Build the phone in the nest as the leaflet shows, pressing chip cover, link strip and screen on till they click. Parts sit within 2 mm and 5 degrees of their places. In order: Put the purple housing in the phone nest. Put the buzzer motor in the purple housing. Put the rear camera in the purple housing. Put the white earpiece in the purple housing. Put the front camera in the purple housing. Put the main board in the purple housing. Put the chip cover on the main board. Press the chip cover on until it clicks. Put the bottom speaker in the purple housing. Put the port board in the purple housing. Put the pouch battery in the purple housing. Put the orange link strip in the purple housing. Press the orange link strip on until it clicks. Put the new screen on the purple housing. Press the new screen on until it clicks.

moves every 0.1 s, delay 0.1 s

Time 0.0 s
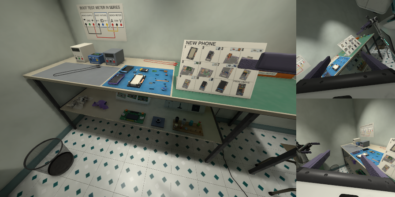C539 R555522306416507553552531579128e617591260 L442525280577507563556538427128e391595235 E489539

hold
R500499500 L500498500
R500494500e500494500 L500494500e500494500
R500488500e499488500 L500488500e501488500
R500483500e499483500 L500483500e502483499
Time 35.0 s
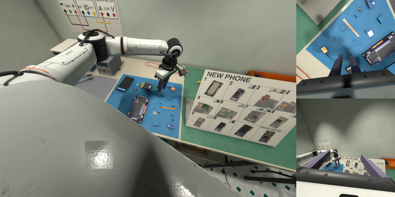C553 R593517246481507598594531516128e602586168 L526622359491599510415498447028e458547340 E535553

L523499514508536502500
L524500513508536502500
L525500513508536501500
L525500513508534500500
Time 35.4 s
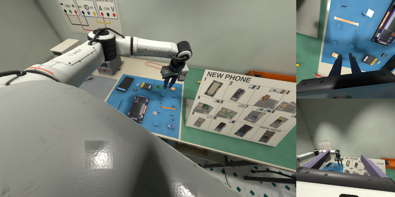C553 R593517246481507598594531516128e602586169 L537622365498597525400498499028e464545340 E535553

L523500511507531499500
L519503508506525499500
L512508506504517499500
L506509502502509499500
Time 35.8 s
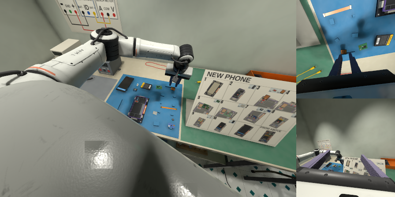C553 R593517246480507598594531516128e602587169 L544623368509595531406497534028e465546339 E535553

L502504501
hold
L500500500
hold
hold
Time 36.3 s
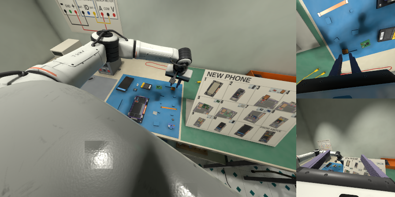C553 R593517246480507598594531516128e602587169 L545625369511594532408497539028e465546339 E535553

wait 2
L499507500500500500511
L499513500
L499515500500499501500
L500513500
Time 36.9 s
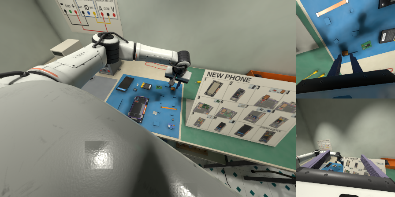C553 R593517246480507598594531516128e602587168 L545630369510594532408497538039e466549339 E535553

L500511499501500500500
L500509500
hold
L500501500
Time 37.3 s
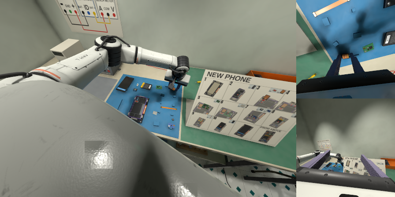C553 R593517246480507598594531516128e602587168 L545633369510594533408497538039e466550338 E535553

hold
hold
hold
L500500500500500500497
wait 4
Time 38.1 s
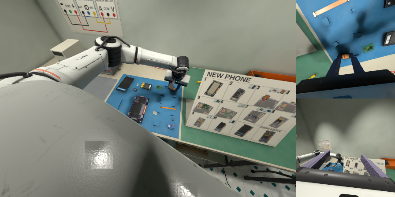C553 R593517246480507598594531516128e602587168 L545633368510594533408497538036e466550338 E535553

L500500500500500500497
hold
L500500500500500500497
hold
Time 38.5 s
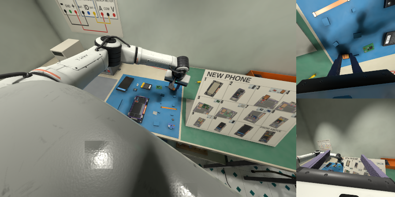C553 R593517246480507598594531516128e602587168 L545633368510594533408497538030e466550338 E535553

L500500500500500500497
hold
hold
L500494500
L500485500
